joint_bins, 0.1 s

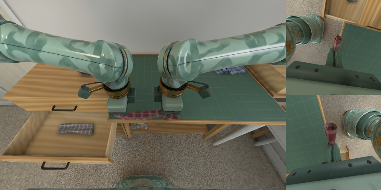R joints 112 28 -97 126 127 -99 37, 373 -78 942, 1 1 -100, -100 1 -1, 4. L joints 113 26 -98 125 127 -98 37, 370 66 940, 0 0 -100, 100 -1 0, 3. Torso joints 253. Base. Head 0 52. Camera 178 -3 1281, 62 0 -78, 0 -100 0

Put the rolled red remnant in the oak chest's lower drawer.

128 129 128 128 128 128 128 15 128 127 128 127 128 128 128 0 128 128 137 128 128 128
